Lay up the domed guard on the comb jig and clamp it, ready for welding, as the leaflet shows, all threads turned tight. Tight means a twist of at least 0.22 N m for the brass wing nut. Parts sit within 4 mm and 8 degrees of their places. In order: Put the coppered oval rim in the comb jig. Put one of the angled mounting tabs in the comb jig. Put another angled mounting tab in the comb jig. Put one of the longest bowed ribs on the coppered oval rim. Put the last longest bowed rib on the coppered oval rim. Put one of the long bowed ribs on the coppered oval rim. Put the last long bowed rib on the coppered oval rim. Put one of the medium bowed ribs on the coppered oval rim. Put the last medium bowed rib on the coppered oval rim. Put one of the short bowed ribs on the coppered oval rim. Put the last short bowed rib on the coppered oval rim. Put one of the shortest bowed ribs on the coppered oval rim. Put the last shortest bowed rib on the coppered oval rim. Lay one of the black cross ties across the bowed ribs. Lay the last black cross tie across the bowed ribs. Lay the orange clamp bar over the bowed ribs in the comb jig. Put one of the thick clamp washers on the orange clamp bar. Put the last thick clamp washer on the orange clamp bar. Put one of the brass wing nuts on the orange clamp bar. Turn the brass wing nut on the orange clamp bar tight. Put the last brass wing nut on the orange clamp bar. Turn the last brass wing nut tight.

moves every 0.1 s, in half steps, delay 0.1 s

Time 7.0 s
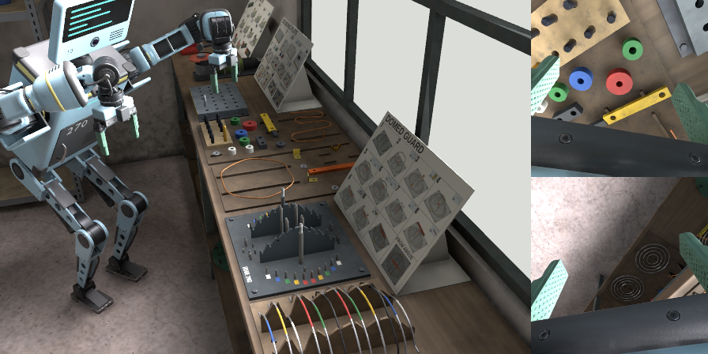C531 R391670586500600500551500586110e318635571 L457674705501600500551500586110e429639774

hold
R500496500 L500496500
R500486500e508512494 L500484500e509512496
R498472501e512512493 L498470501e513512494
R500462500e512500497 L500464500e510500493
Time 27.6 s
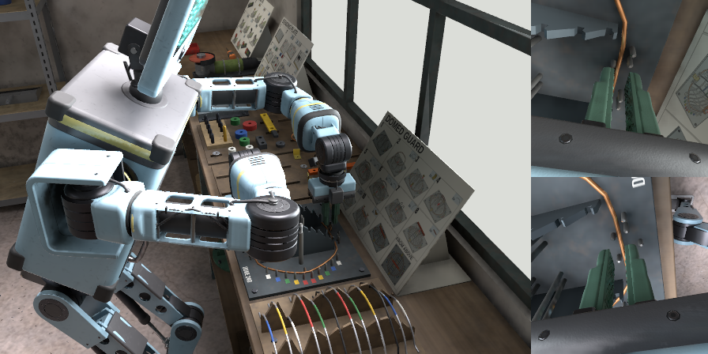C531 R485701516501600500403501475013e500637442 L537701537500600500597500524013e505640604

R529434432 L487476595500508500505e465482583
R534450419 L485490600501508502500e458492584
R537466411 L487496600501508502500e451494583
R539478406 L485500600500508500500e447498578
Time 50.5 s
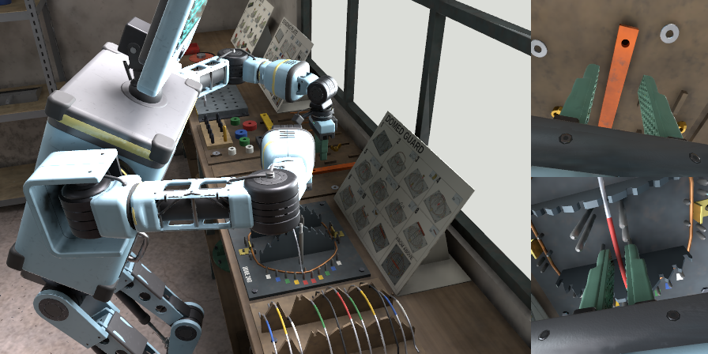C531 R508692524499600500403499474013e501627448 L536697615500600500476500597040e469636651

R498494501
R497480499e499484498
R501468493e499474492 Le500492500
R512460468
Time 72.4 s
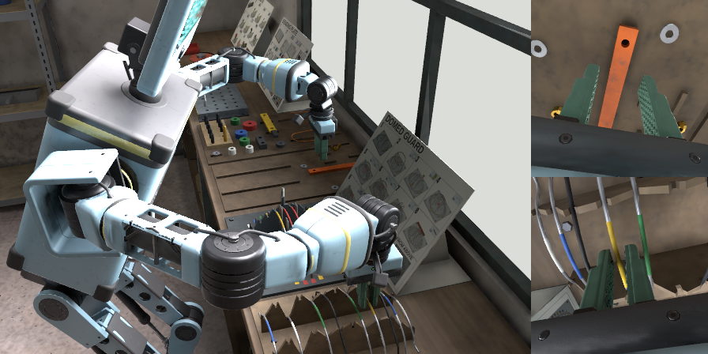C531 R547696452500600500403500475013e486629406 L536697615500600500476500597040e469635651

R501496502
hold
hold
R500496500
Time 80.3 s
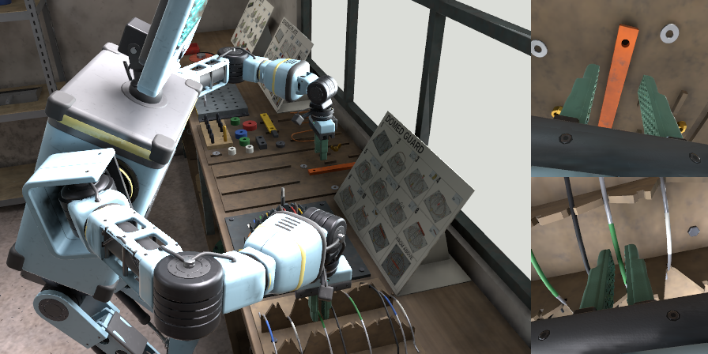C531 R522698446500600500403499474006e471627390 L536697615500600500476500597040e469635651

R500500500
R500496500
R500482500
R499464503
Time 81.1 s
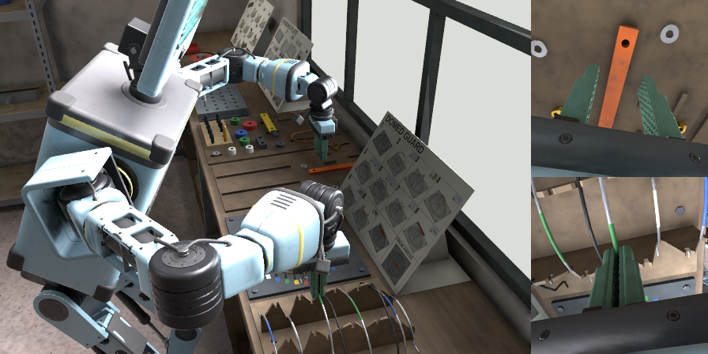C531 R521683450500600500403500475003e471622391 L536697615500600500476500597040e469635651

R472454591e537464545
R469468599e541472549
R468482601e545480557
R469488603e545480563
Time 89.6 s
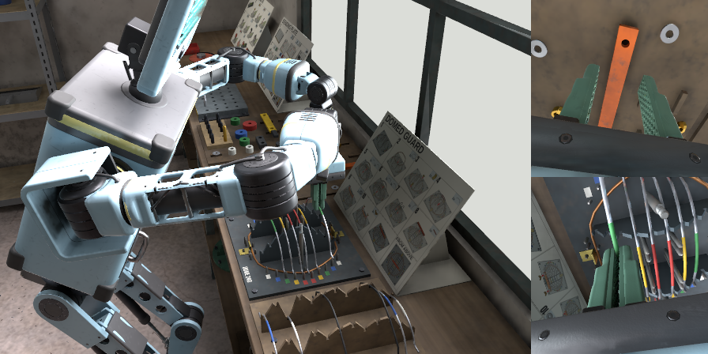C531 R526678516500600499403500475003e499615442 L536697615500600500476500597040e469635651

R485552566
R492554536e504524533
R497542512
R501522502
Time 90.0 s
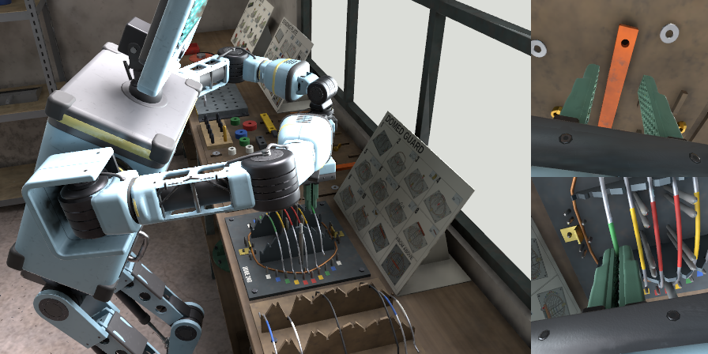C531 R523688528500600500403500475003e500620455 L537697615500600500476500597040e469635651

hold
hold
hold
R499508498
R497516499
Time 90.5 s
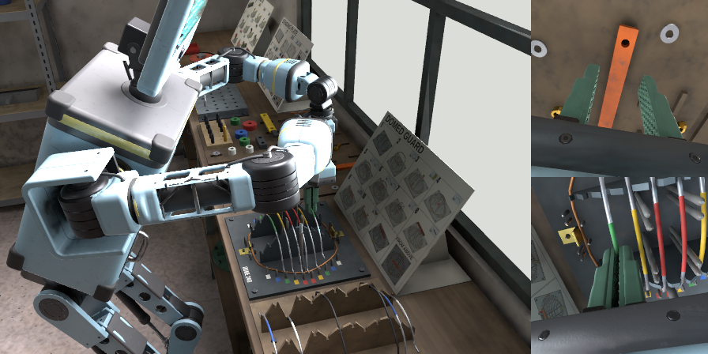C531 R523690528500600500403500475003e501621455 L536697615500600500476500597040e469635651

R498520501
R500518500500498500500
R500518500
R500516500
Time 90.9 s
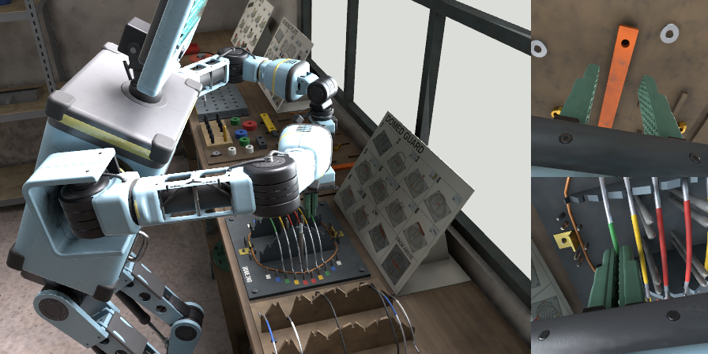C531 R522694528500600500403500474003e501624455 L536697615500600500476500597040e469635651

R500510500
hold
hold
R500500500500500500510
hold
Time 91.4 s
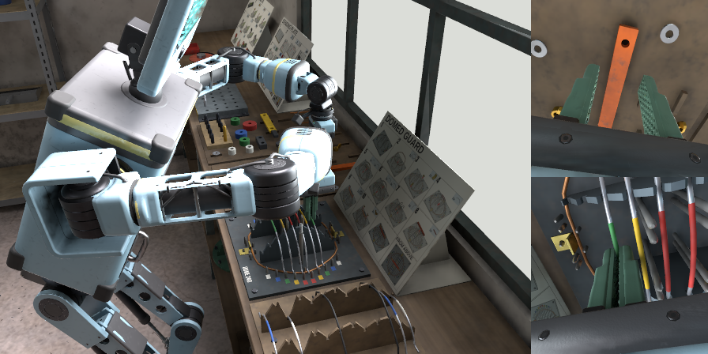C531 R522696528500600500403500474003e501625456 L536697615500600500476500597040e469635651

hold
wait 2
R502498499
R503492501
R502480499
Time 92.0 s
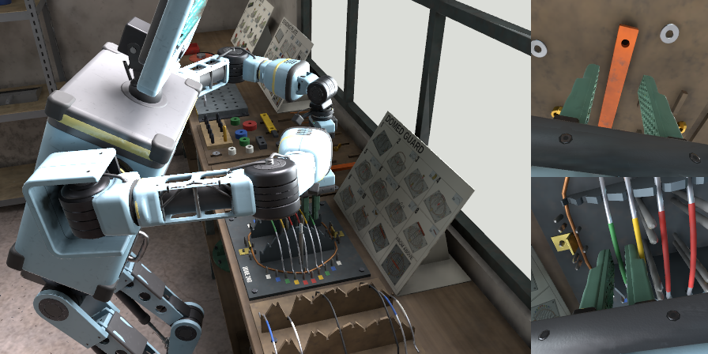C531 R523696528500600500403500474013e501625456 L536697615500600500476500597040e469635651

R498466496
R492448477e496466471
R487438455e493456449
R480448430e489464426
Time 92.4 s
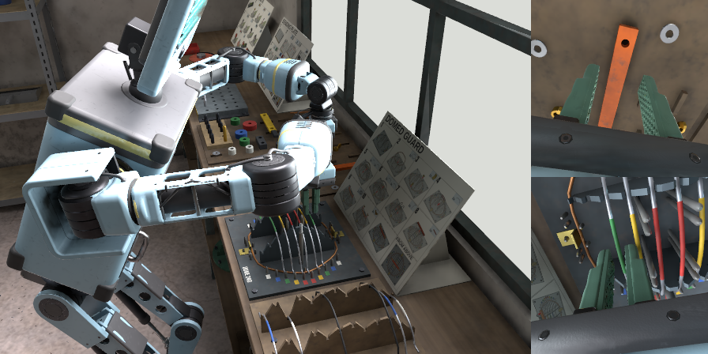C531 R522688526500600500403500474013e501621453 L537697615500600500476500597040e469635651

R474466411e484472409
R472482401
R469492400
R469496400
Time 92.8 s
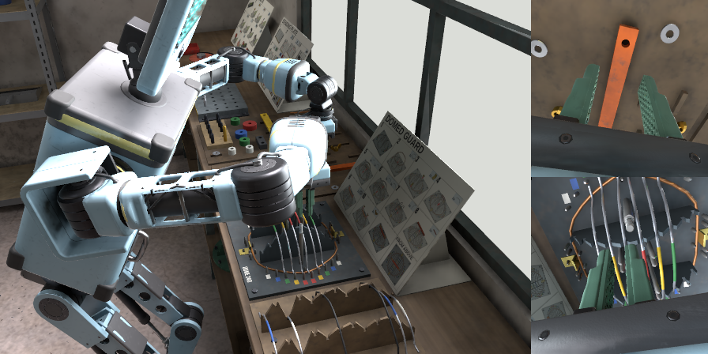C531 R517680508500600500403500474013e497614434 L536697615500600500476500597040e469634651

R471500399e462498403
R471502399e452498405
R471502399e446504408
R471502399500502500500e439506411
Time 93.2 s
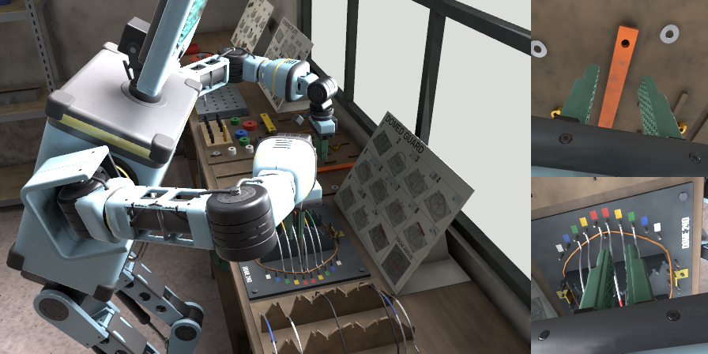C531 R511679486500600500403500474013e488614413 L536697615500600500476500597040e469634651

R471504399e431508412
R471506399e427514419
R469508400e419514424
R469512400
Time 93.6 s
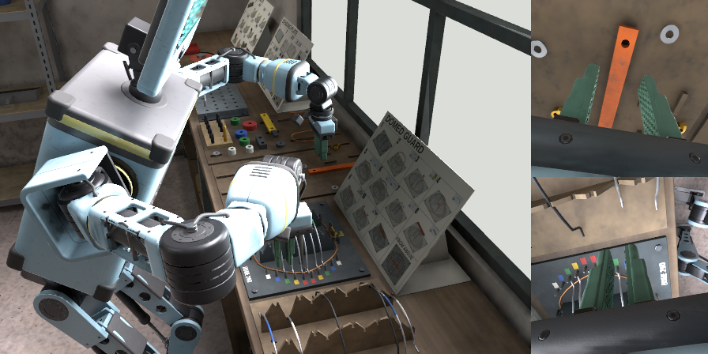C531 R504680464501600501403501475013e473617393 L536697615500600500476500597040e469634651

R471520404
R477526418
R481536436
R490538463
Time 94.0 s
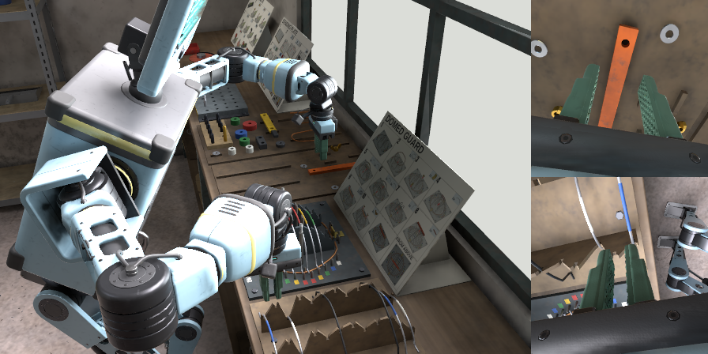C531 R498684444500600501403501475013e455622380 L536697615500600500476500597040e469635651

R499538487
R502542499
R500548500
R500546500e508508503
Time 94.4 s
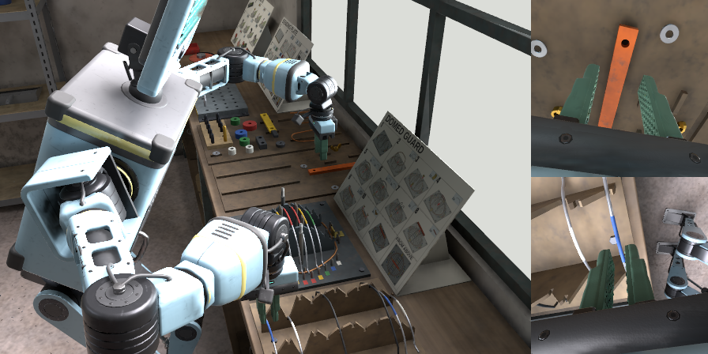C531 R497693439500600500403500475013e451626377 L536697615500600500476500597040e469635651

R500538500
R500520500
hold
R500500500
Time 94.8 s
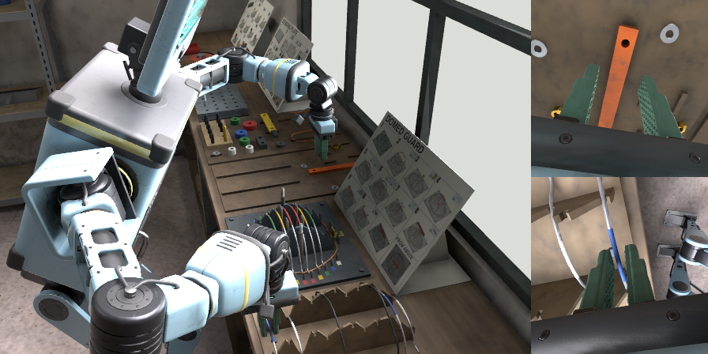C531 R497701439500600500403500475013e453628378 L536697615500600500476500597040e469635651

hold
hold
R503498501
hold
R503498501
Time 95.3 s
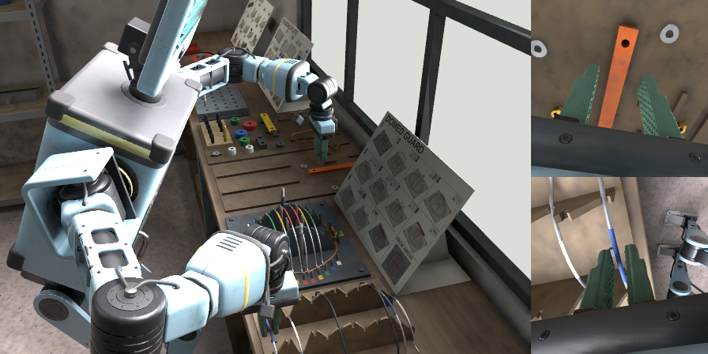C531 R497701439500600500403500475013e453628378 L536697615500600500476500597040e469635651

R503500501500500500487
hold
R500500500
hold
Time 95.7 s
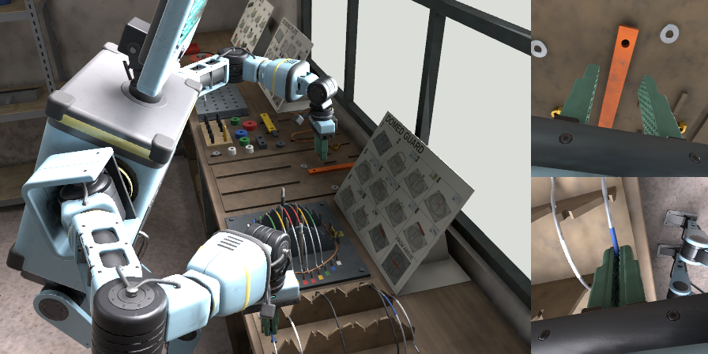C531 R497701439500600500403500475003e453628378 L536697615500600500476500597040e469635651

R500496500
R500482500
R501464502
R499440513
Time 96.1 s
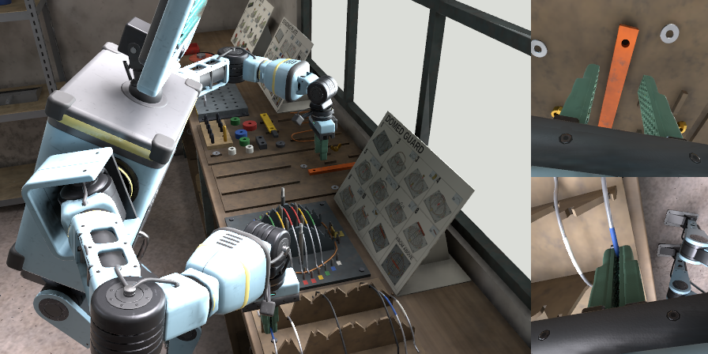C531 R497698439500600500403500475003e453627378 L537697615500600500476500597040e469635651

R498424529
R497430558
R495446583e567460543
R495464598e580460557 Le500494500
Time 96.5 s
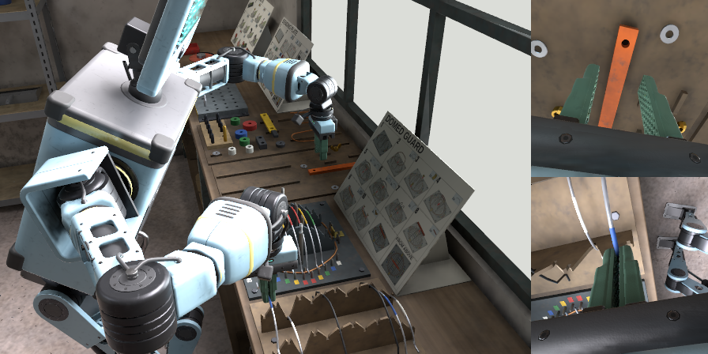C531 R497684449501600500403501475003e457622380 L536697615500600500476500597040e469635651

R497478606e585468569
R495488607e583478575
R497490608e579478585 Le500508500
R497498606e573484590
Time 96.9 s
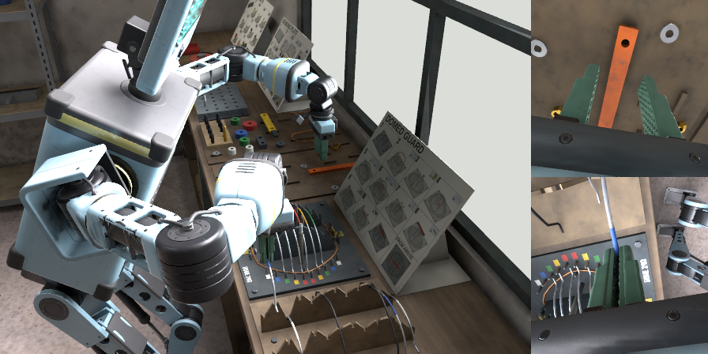C531 R496679472500600500403500475003e475615395 L537697615500600500476500597040e469633651

R495502607e566486595
R496502609500500500500
R495508607
R496518605
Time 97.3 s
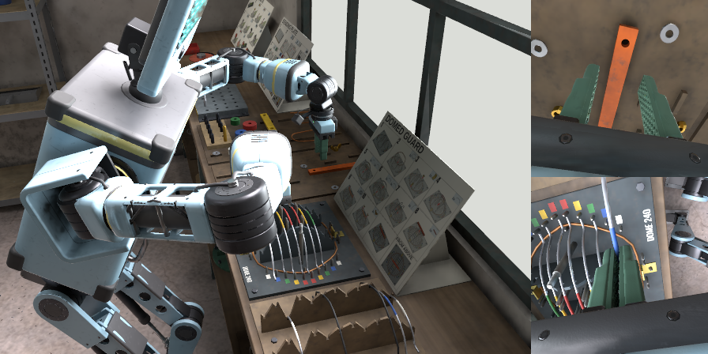C531 R495679495500600499403500475003e490611416 L536697615500600500476500597040e469635651

R497526602
R497540591e528518597
R496550576
R499550546502498499500
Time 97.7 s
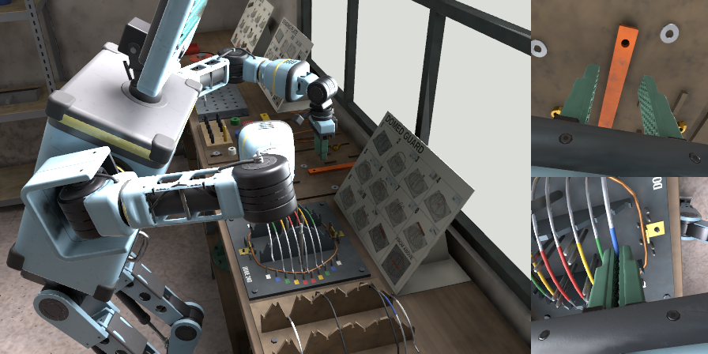C531 R494686516500600499403500475003e498614439 L536697615500600500476500597040e469635651

R500540520
R502522504
hold
hold
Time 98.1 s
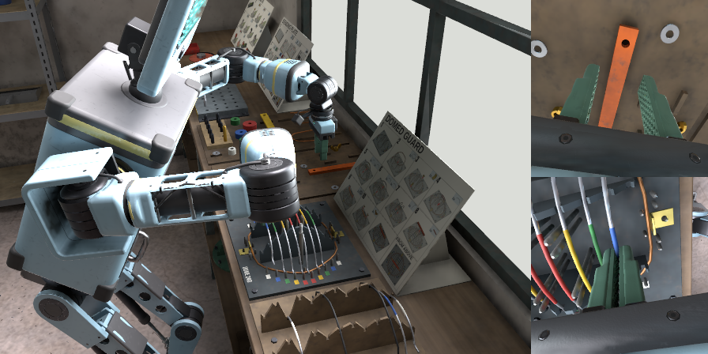C531 R494693521500600500403500474003e500619446 L536697615500600500476500597040e469635651

hold
R499508498
R497516499499502498500
R498518501
R500516500
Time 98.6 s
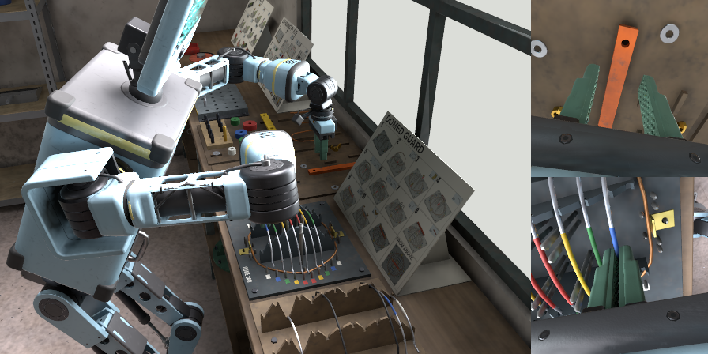C531 R493695520500600500403500475003e500620446 L536697615500600500476500597040e469635651

R502516499
R502516499
R500510500
hold
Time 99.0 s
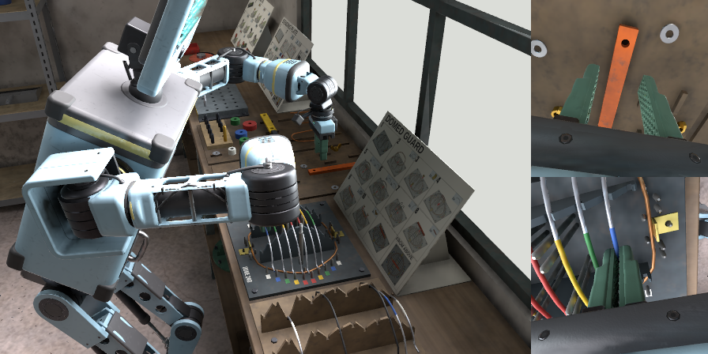C531 R494699521501600500403501475003e500623447 L536697615500600500476500597040e469635651

hold
R499500498500500500510
hold
hold
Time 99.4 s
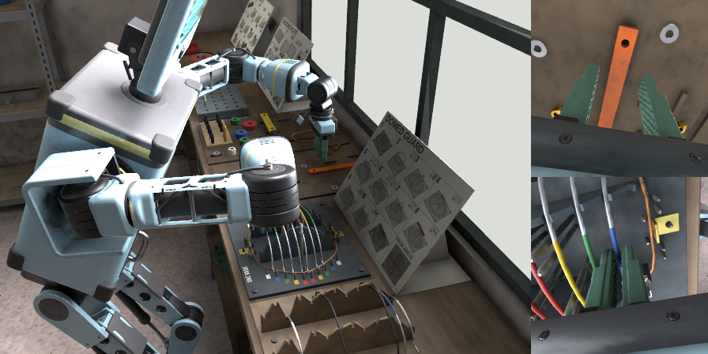C531 R493699520501600500403501475013e500623446 L536697615500600500476500597040e469635651

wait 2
R498496501
R497486499
R499472498
R508454492e494466487
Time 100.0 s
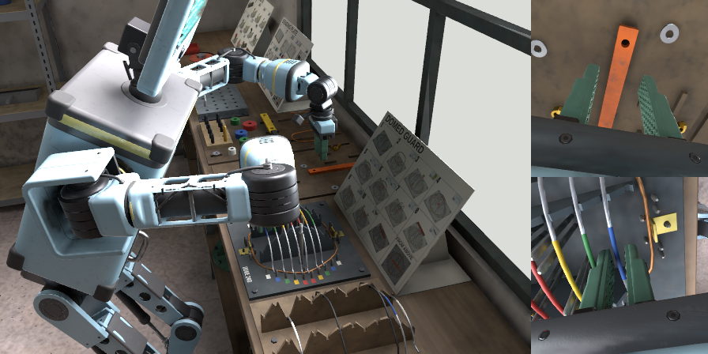C531 R493698520501600500403501475013e500622446 L536697615500600500476500597040e469635651

R519434483
R537432464
R556444445
R569462433
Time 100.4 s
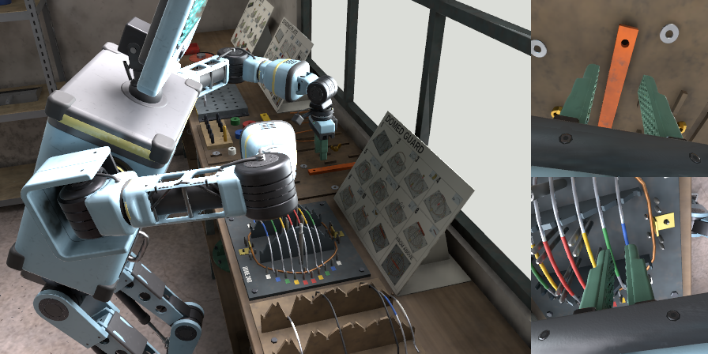C531 R497685516501600500403501475013e498615440 L536697615500600500476500597040e469635651

R575480428
R576492425e483502442
R574498426e482504449
R577498427500498500500e485506456
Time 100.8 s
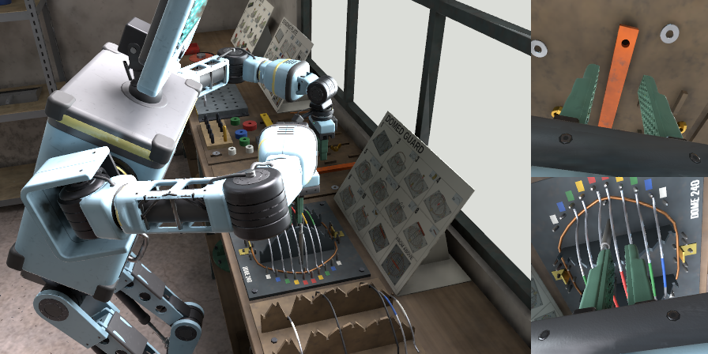C531 R513680501501600500403501475013e495614426 L536697615500600500476500597040e469635651

R577500427e486512463
R576502425500500500500e489514470
R576502425e489508474
R577504427
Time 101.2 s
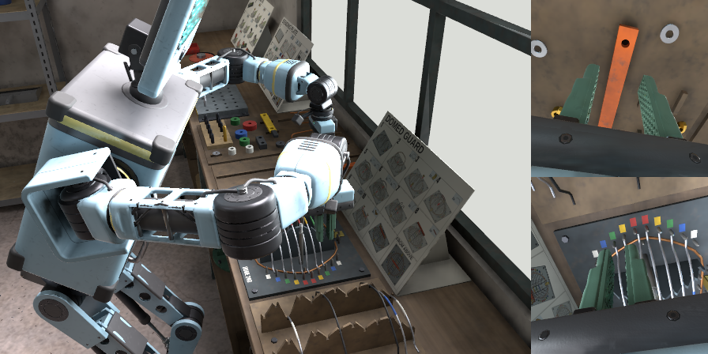C531 R530680485500600500403500474013e492616418 L536697615500600500476500597040e469635651

R575506428
R575510428
R577512427
R569522433500500500500
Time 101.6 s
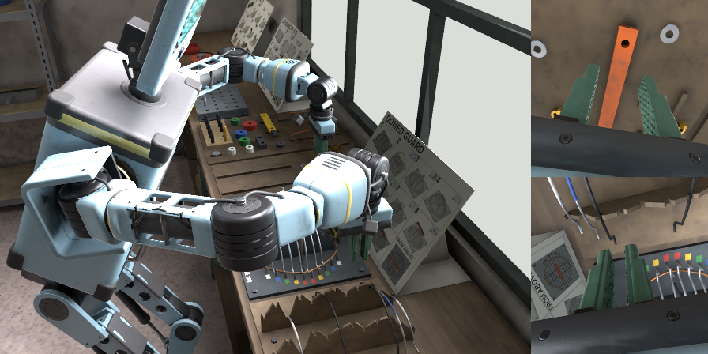C531 R547681468500600500403500474013e491619415 L536697615500600500476500597040e469635651

R558530444
R540536463e511518515
R521538484e507514510
R505540498
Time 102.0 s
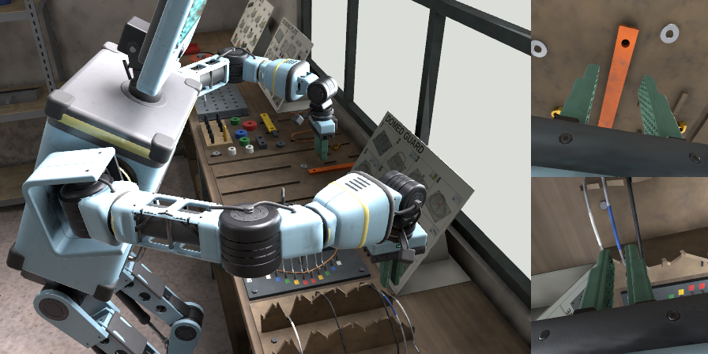C531 R560687456499600501403500474013e493624418 L537697615500600500476500597040e469635651

R501546502
R500550500
R500546500
R500530500
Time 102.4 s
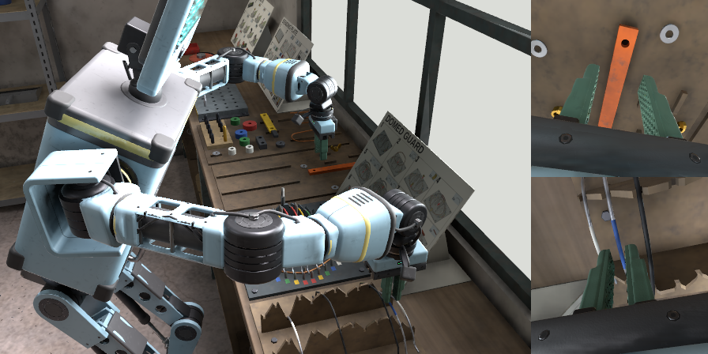C531 R560697456500600500403500474013e493629419 L536697615500600500476500597040e469635651

R500514500
hold
hold
hold
R500500500500500500487
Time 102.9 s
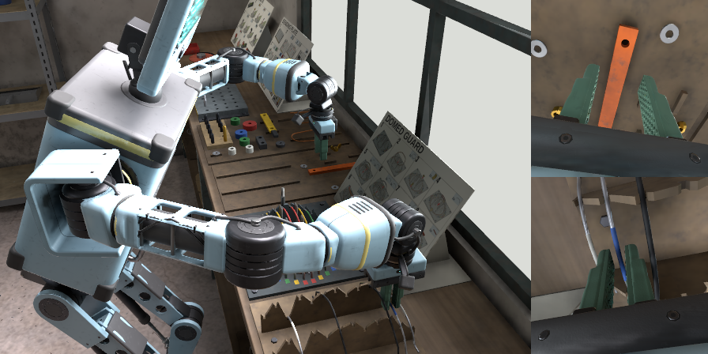C531 R560701456500600500403500474013e494632419 L536697615500600500476500597040e469635651

hold
hold
hold
R500496500
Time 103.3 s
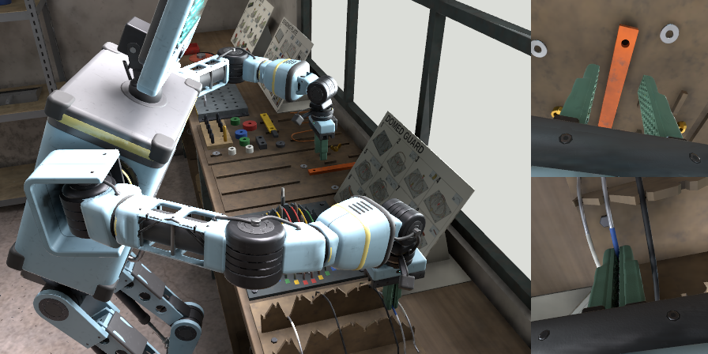C531 R560701456500600500403500474003e494632419 L536697615500600500476500597040e469635651

R500482500
R499462503
R493438514e497460497
R485420531
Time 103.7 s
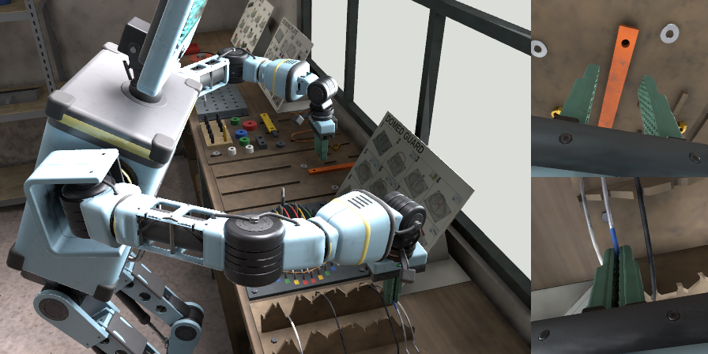C531 R560695456500600500403500474003e493630418 L537697615500600500476500597040e469635651

R476422554
R468438575
R463456589
R459470595e511476535
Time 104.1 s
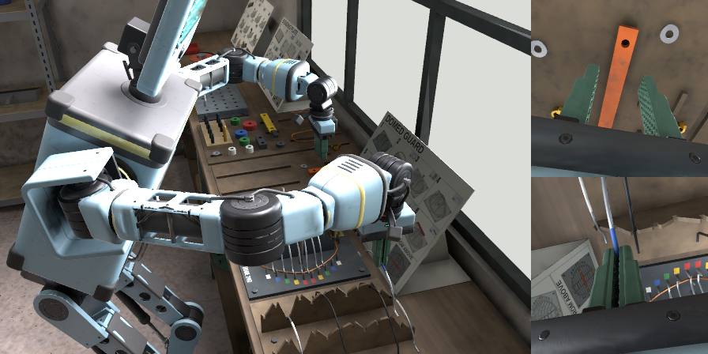C531 R554680469500600500403500474003e493621420 L536697615500600500476500597040e469635651

R456482598e515478544
R457490600 Le500498500
R457498600
R457498600500500500500
